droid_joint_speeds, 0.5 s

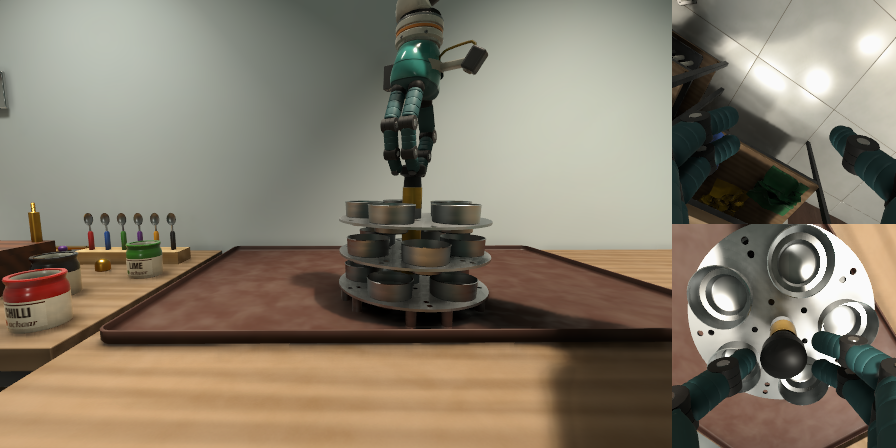R joints 54 134 -28 112 -51 78 95, 374 -439 191, 1 2 -100, -15 99 2, 40, tips 0 -29 146, 12 28 147, -12 28 147. L joints 143 98 -103 109 -69 92 113, 456 357 177, 0 0 -100, 24 97 0, 66, tips 0 42 145, 12 -41 147, -12 -40 147. Torso joints 374. Base. Head -46 7. Camera 158 -66 159, 69 -71 -12, -72 -70 0

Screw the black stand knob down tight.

[0.37, -0.21, -0.17, 0.02, -0.19, 0.21, -2.01, 0.68, 0.000, 0.000, 0.000, 0.000, 0.000, 0.000, 0.000, 0.000, 0.000, 0.00, 0.00, 0.00, 0.00, 0.00, 0.00, 0.00, 0.47, 0.000, 0.000, 0.000, 0.000, 0.000, 0.000, 0.000, 0.000, 0.000, 0.000, 0.000, 0.000, 0.000, 0.00, 0.00]
